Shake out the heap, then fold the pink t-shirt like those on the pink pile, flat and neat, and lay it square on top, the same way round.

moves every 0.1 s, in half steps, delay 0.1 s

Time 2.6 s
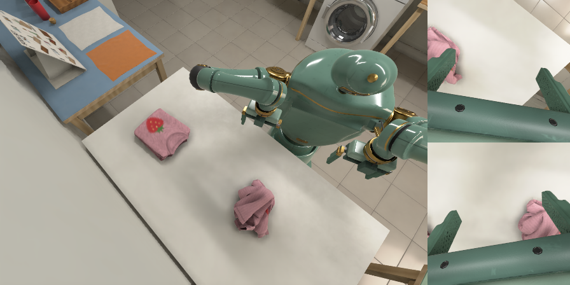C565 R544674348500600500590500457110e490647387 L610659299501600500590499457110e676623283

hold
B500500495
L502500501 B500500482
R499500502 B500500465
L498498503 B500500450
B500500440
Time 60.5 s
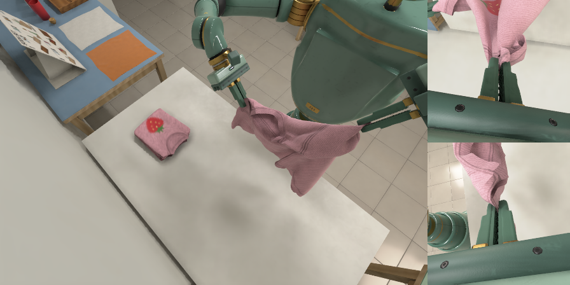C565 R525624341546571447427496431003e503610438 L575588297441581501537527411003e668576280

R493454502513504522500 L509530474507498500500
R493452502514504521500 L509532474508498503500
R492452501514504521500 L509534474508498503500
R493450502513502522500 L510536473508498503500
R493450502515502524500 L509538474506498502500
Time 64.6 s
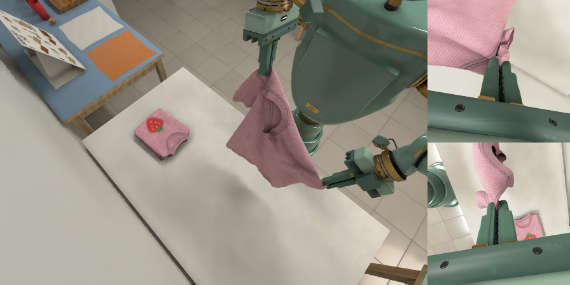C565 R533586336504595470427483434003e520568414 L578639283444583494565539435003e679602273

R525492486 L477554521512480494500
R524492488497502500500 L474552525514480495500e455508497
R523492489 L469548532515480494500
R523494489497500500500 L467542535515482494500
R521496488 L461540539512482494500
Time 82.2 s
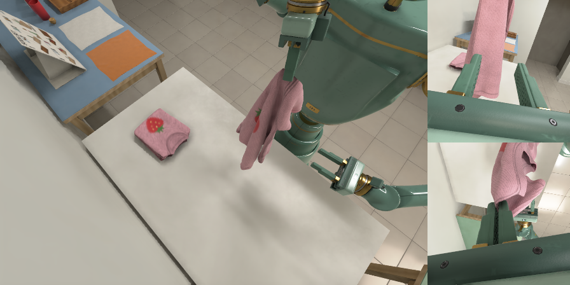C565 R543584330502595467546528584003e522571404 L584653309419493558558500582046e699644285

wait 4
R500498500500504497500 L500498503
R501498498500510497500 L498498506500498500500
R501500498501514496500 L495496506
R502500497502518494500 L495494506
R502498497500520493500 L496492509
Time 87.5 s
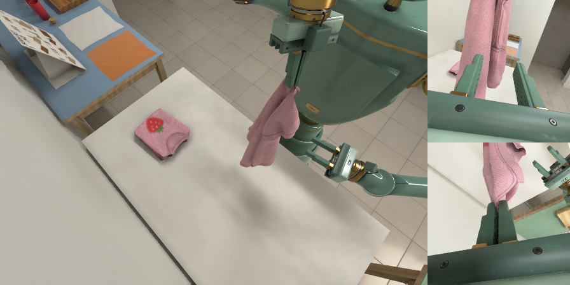C565 R544584326502594467595508529003e524574398 L577647316416493554554500584042e695645284

hold
hold
hold
hold
hold
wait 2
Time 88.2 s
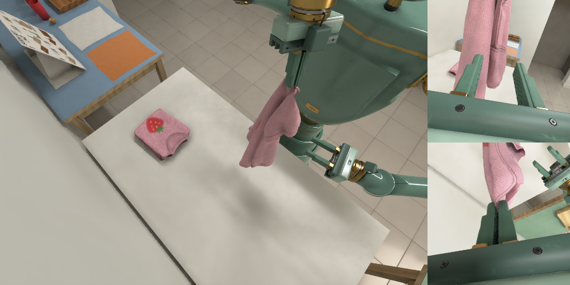C565 R544584326502594467595508529003e524574398 L577647316416493554554500584042e695645284

hold
hold
hold
hold
hold
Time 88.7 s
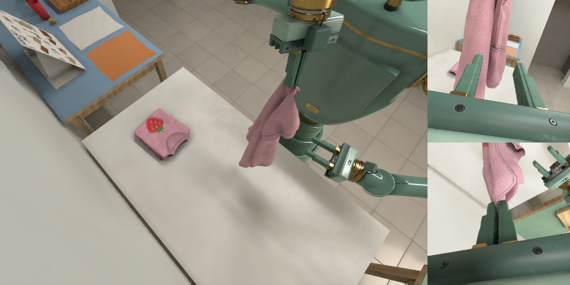C565 R544584326502594467595508529003e524574398 L577647316416493554554500584042e695645284

hold
hold
L499498512500496500500
L498496523498492499500
L493494532500486497500
L488492536500482497504
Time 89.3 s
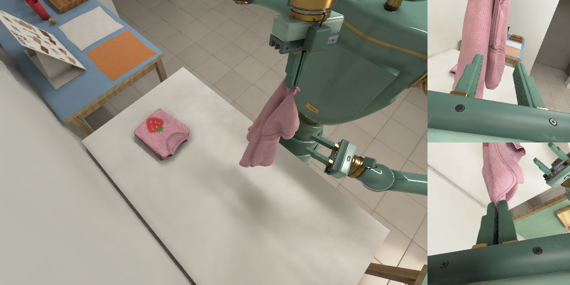C565 R544584325502594467595508529003e524574398 L576646320413494549549500587042e695646284

L485492536500480497500
L481494533498480499500
L476496532498480499500
L473496530500482497500
L471498526500486497500
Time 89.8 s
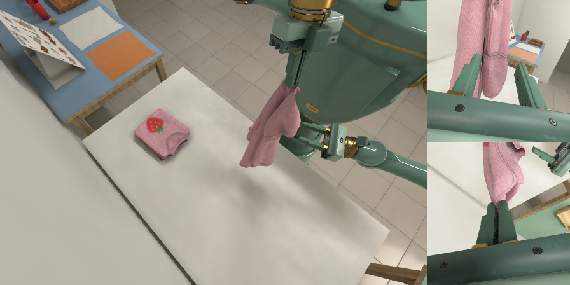C565 R544584326502595467595508529003e524574398 L570645329406496533533500595046e688649284

L467500525498492499500
L458498519498494499503
L453498513
L460498507500498500497
L469500505500498500500
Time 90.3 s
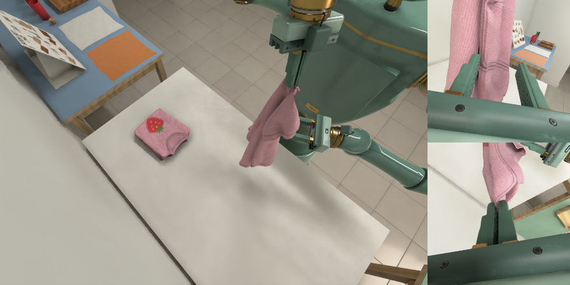C565 R544584326502594467595508529003e524574398 L559645333404496528528500596044e674652282

L486500502
hold
L502498501
hold
hold
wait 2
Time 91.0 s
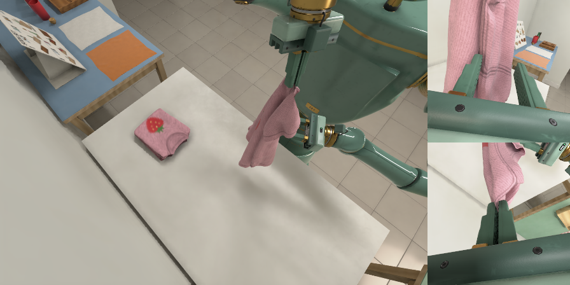C565 R544584326502594467595508529003e524574398 L557645333404496527527500596044e671653282

hold
L494500501500498500504
L488500499
L484500501501504498500
L483498502501510498500
L483498502500514500505
L486500502500516500505
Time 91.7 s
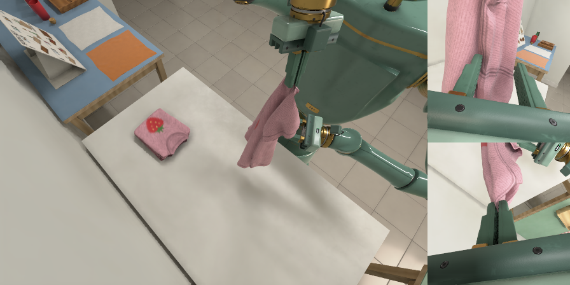C565 R544584326502594467595508529003e524574398 L553645333405497531531500595049e667651281

L490500503500518500497
L493498502500518500500
L496498502500514500500
L499498502500510500500
hold
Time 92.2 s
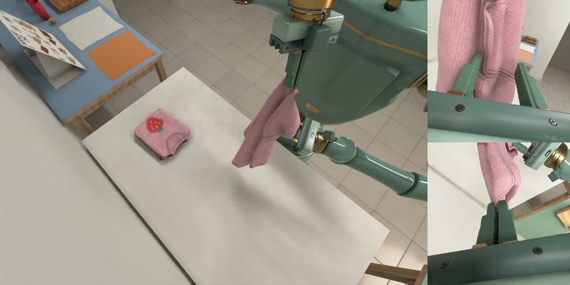C565 R544584325502594467595508529003e524574398 L551645334410497543543499590046e665647279

hold
L502500501
hold
hold
hold
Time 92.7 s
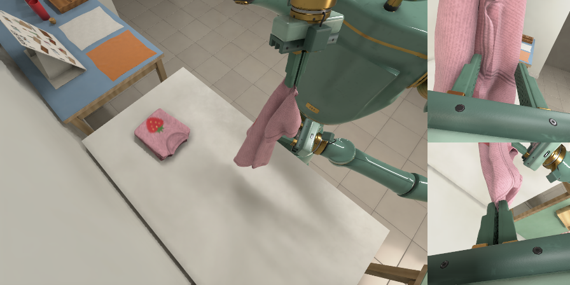C565 R544584326502594467595508529003e524574398 L551645334411497545545499589046e665647279

hold
hold
hold
hold
hold
